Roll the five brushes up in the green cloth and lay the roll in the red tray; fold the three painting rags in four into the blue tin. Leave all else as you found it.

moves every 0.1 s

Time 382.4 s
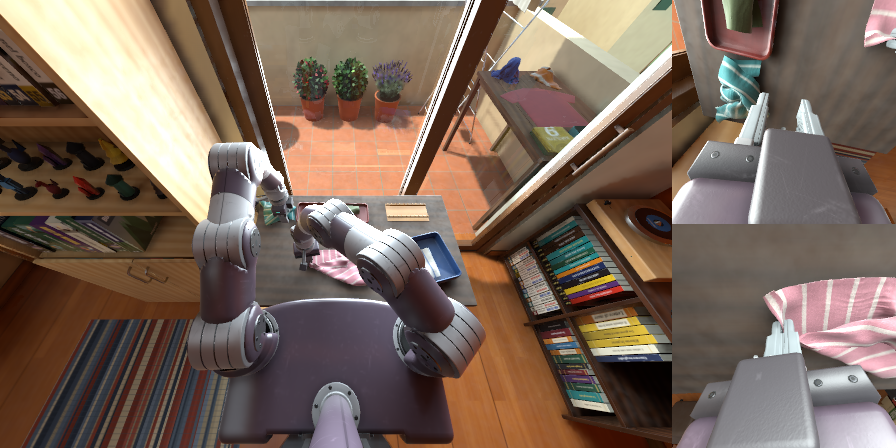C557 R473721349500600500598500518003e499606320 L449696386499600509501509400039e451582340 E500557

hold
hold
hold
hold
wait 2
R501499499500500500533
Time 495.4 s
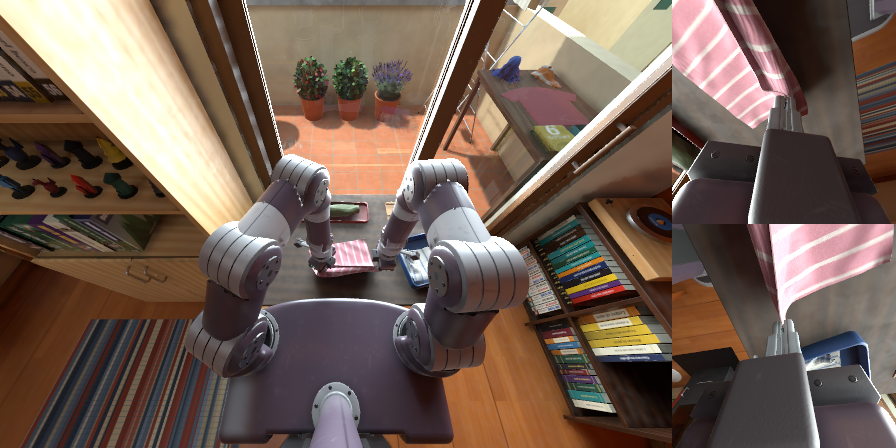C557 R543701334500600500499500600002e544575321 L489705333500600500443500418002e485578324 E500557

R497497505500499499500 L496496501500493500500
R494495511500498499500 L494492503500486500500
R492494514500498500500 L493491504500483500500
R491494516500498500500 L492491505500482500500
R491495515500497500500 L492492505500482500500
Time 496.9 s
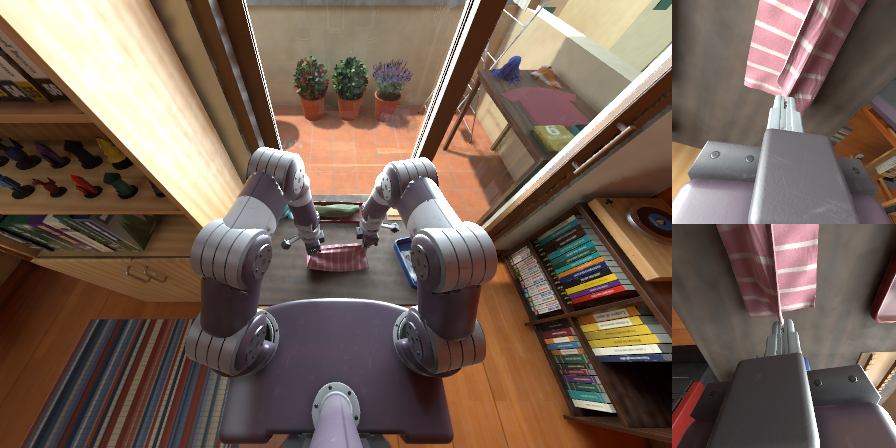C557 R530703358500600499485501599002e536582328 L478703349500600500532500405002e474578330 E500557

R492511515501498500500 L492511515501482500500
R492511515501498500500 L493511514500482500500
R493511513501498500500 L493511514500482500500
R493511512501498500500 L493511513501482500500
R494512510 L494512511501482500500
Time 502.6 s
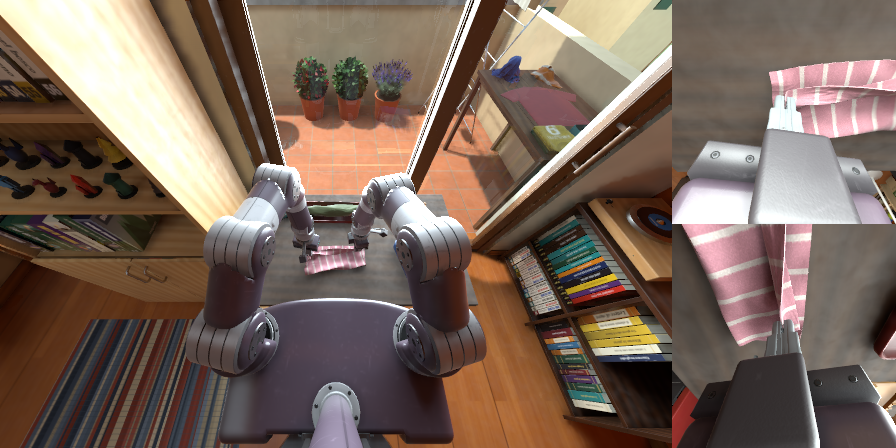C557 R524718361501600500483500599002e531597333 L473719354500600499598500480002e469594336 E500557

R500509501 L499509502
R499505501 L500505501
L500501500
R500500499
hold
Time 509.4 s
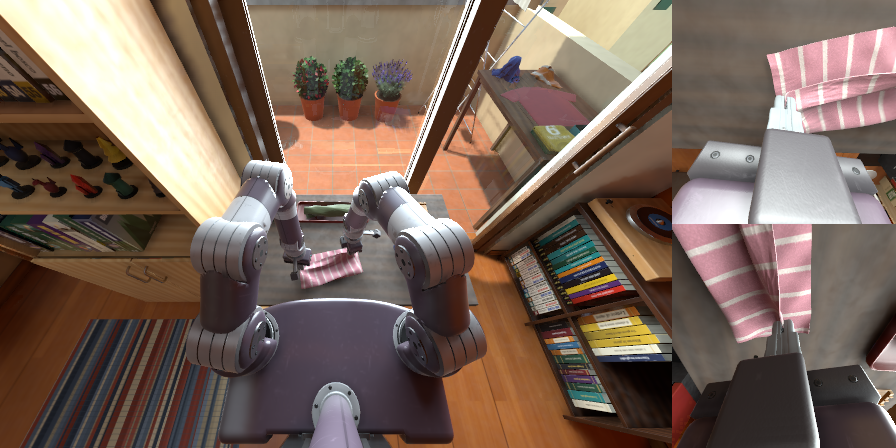C557 R516713355500600500474500597002e526592329 L466716338500600500599500486002e466588334 E500557

R500500499
hold
hold
R498504503 L498503503500496500500
R496508506 L497506506500492500500
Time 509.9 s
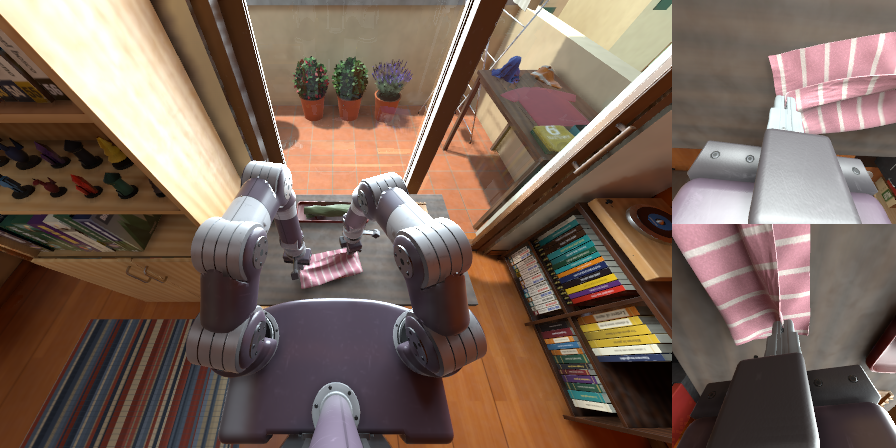C557 R516715356500600500474500597002e526593330 L466717339500600499599500490002e466589334 E500557

R495510507 L496508507500490500500
R496510506 L496508506501491500500
R497509505 L497507505501493500500
R498507504 L499506503500495500500
R499506502 L499505502500497500500
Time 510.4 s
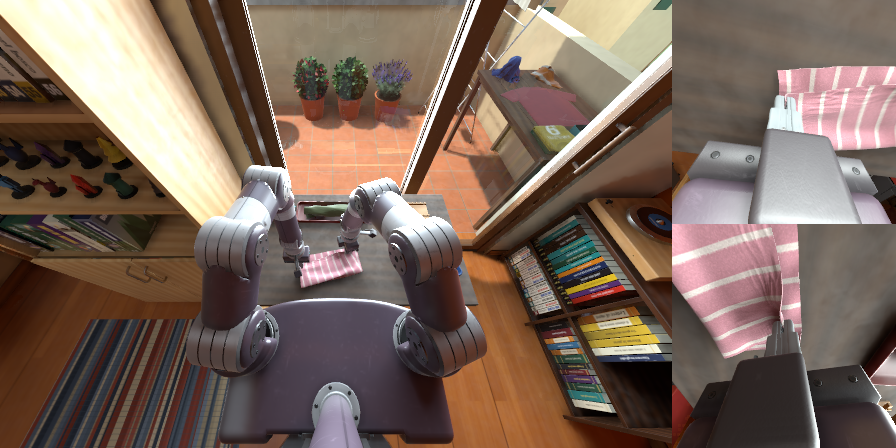C557 R514720359500600500474500597002e525599331 L464721342500600499600500503002e464594336 E500557

R499506502 L499505501501498500500
hold
R500501500 L500501499500499500500
hold
hold
hold
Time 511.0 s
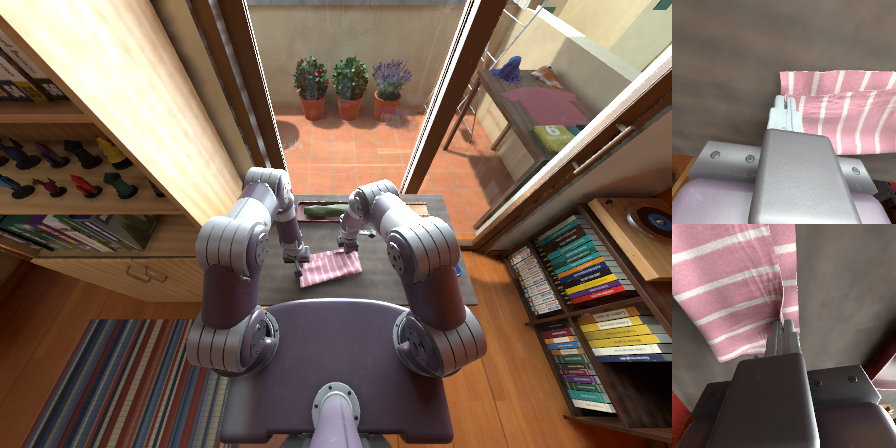C557 R514721360500600500474500597002e524601332 L464722342500600500600500505002e464595336 E500557

R500499501500500500526 L498499499500500500526
R499498503 L495498499
R499498504 L494498498
R499499503 L495499498
R499499502 L497499498
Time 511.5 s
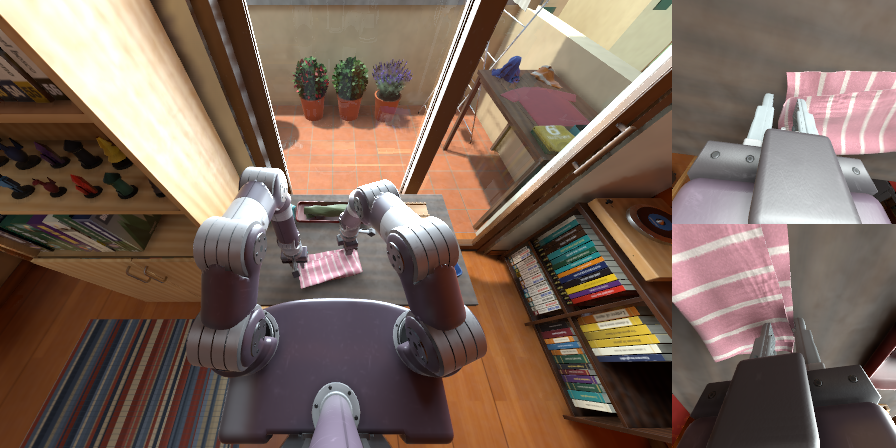C557 R513721362500600500474500597028e524602332 L462722342500600500600500505028e462595336 E500557

R500499500
L500499499
hold
R500498499500500500506 L500499499500500500506
R501494499500501500500 L500494499500502500500
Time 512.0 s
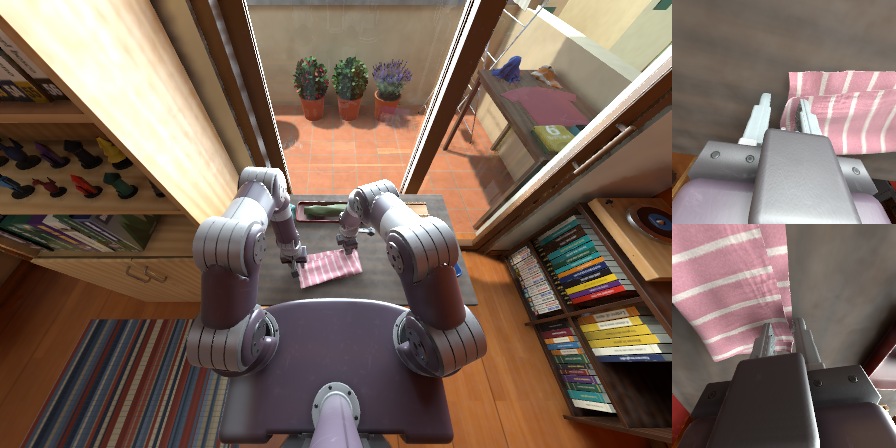C557 R513721362500600500474500597028e524602332 L461722342500600500600500504034e461595336 E500557

R501490498500503500500 L500488500500504500500
R502488497500507500500 L501485502500508500500
R501489496500512500500 L502486503500512500500
R501490496500515500500 L503488504500515500500
R501492496500517499500 L502489505500517500500
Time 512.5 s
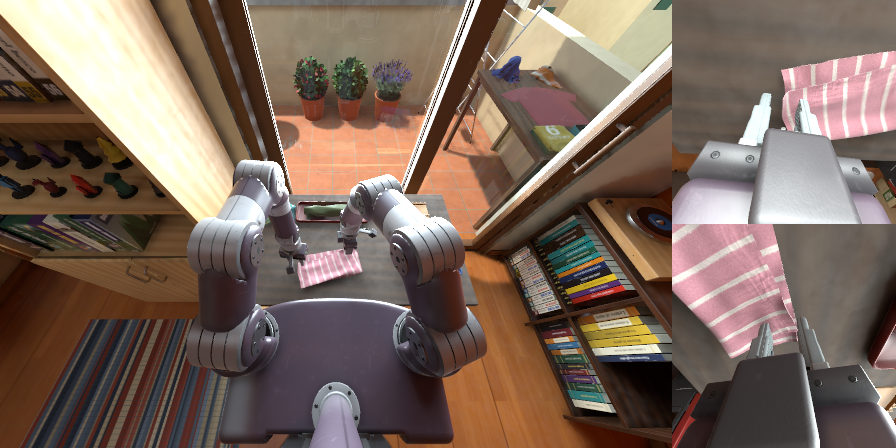C557 R513716361500600500493500600034e525597331 L462715344500600500599500485034e461589335 E500557

R501492496500517499500 L502488506500518500500
R501492495500517500500 L502488506500518500500
R501491496500517500500 L503489506500518500500
R502493496500517500500 L503491506500518500500
R502495496500517500500 L503493506500518500500
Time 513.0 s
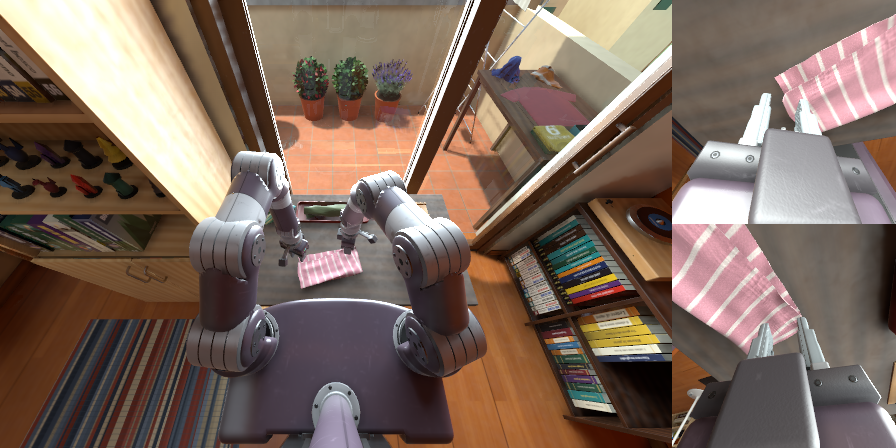C557 R514712359500600500524500597034e525593330 L463710347500600500588500453034e462584335 E500557

R502497495500517500500 L504496508500518500500
R501498495500517500500 L504498509500518500500
R501499495500517500500 L504498510500518500500
R501499495500517500500 L504498510500518500500
R502499495500516500500 L504498510501518500500
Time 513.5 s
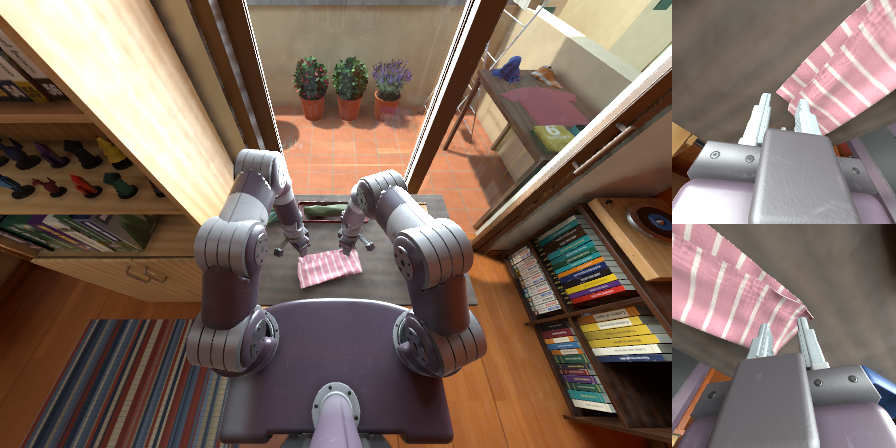C557 R515712357500600500553500585034e525591329 L465709353500600500568500427034e463584336 E500557

R502500495500516500500 L504499509501518500500
R502500494500517500500 L504499509500518500500
R501499494500517500500 L504499509500518500500
R501499495500517500500 L504498510500518500500
R502499495500516500500 L504498510500518500500
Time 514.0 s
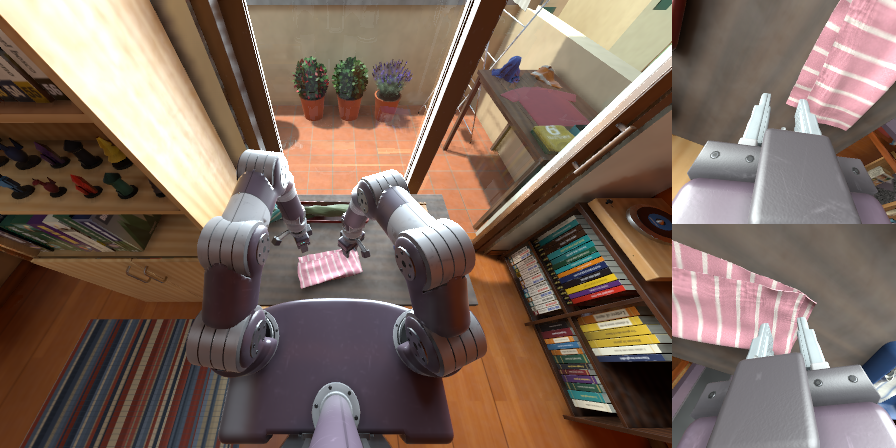C557 R515712354500600500576500565034e525591328 L467709358500600500540500408034e464585337 E500557

R502500495500516500500 L504498509500518500500
R502500495500517500500 L504499509501518500500
R501500495500517500500 L504499510501518500500
R501499495500517500500 L504498510501518501500
R501499495500517500500 L504498509500518501500
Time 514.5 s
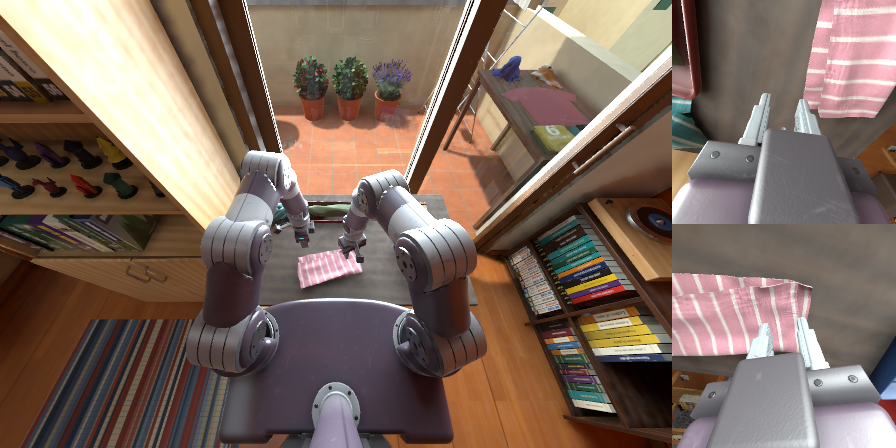C557 R516712352500600500592500539034e525590328 L469709364500600500508500400034e466586338 E500557

R502499495500515500500 L504498510500518500500
R502499496500513500500 L504499509500518500500
R501499497500509500500 L504499509501517500500
R500500498500505500500 L503499507500515500500
R500500498500502500500 L502498505500510500500
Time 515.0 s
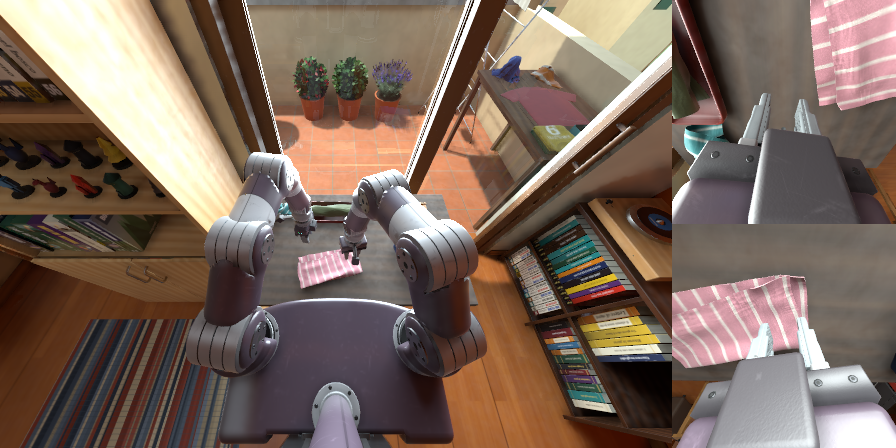C557 R516712351500600500598500522034e525590327 L471708369500600500478500402034e466588339 E500557

R500499499500501500500 L501499502500505500500
L501499501501502500500
hold
L500499499500500500500
hold
L500499499
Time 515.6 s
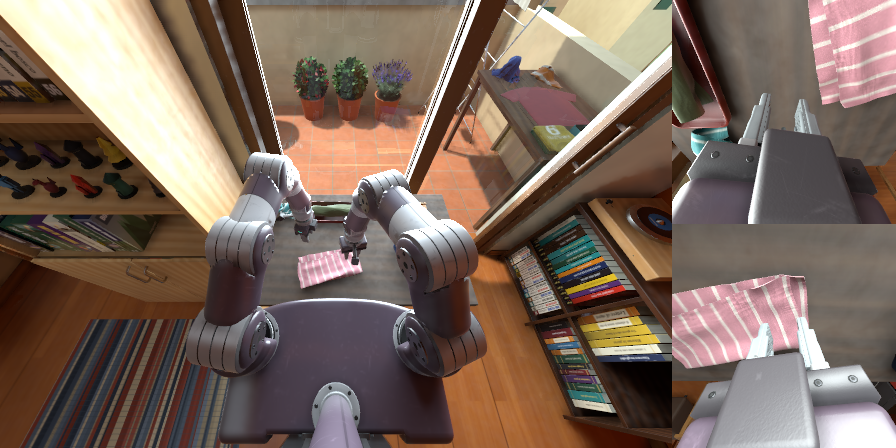C557 R516712351500600500598500521034e525590327 L471708369500600500475500403034e467588339 E500557

R500501499500500500530
R500506498
R499511498500500501500
R498513498500500502500
R498513498
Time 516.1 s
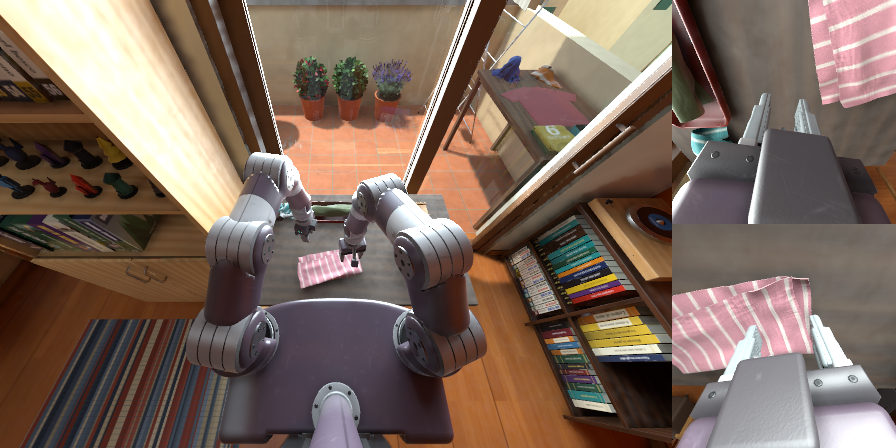C557 R516717351498600499598502521064e525593328 L471708369500600500475500403034e467588339 E500557

R499511498
R499509499
R500507499
R500506499
hold
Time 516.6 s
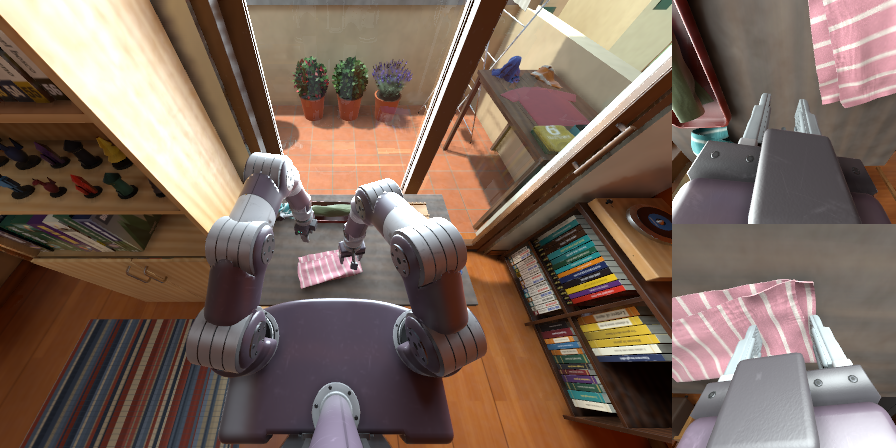C557 R516722350498600499598502521064e525598329 L471708369500600500475500403034e467588339 E500557

hold
hold
hold
R499502499
R498504499
R499504499
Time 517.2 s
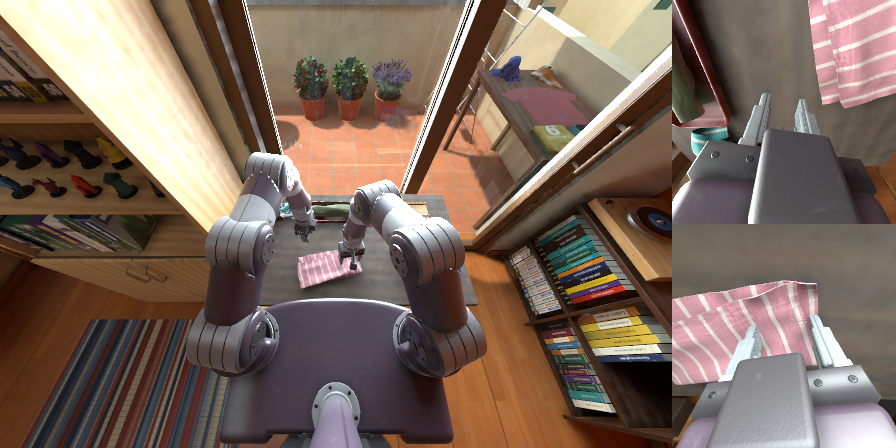C557 R515723350498600500598502521064e524599329 L471708369500600500475500403034e467588339 E500557

R500503499
hold
hold
R500502499500500501500
hold
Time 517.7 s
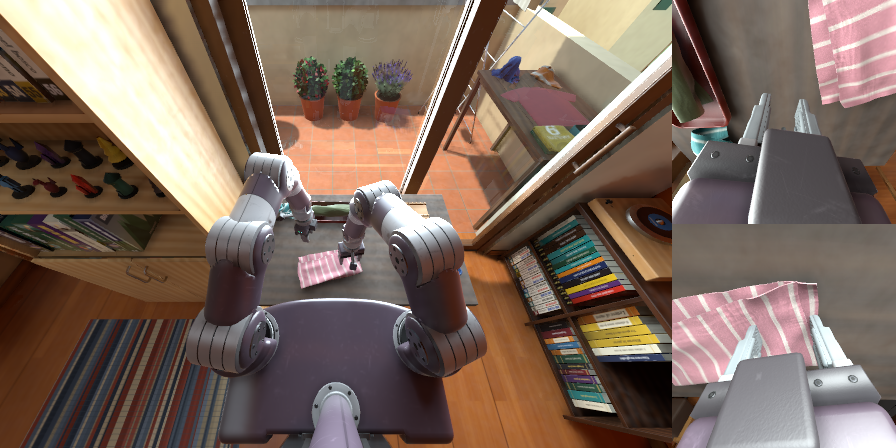C557 R515723351499600500598502521064e524600330 L471708369500600500475500403034e467588339 E500557

hold
R498502498500500501497
R497502498
R496502498500500501497
R495502497
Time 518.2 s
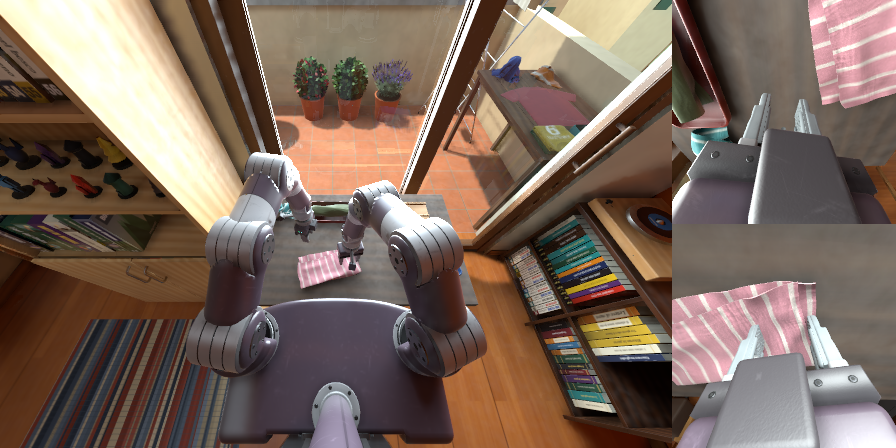C557 R514723350498600500598502521058e523600329 L471708369500600500475500403034e466588339 E500557

R495502497500500501497
R495502498
R495502498500500501497
R495502498
R497502498500500501497
